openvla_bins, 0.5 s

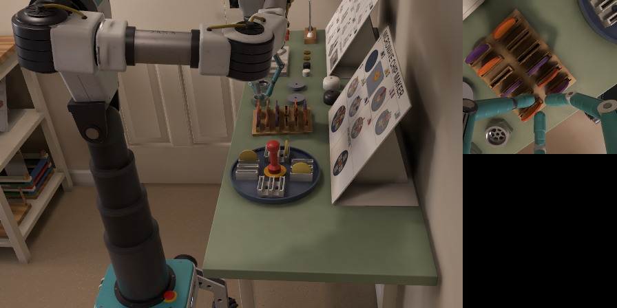R 89 -169 1491, 12 82 56, -96 24 -14, 16, tips 0 -15 200, 12 7 199, -12 7 199. Base. Camera 1680, -9 -82 -57

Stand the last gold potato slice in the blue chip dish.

134 131 154 134 164 158 23 128 128 128 128 128 128 128 128 128 128 128 128
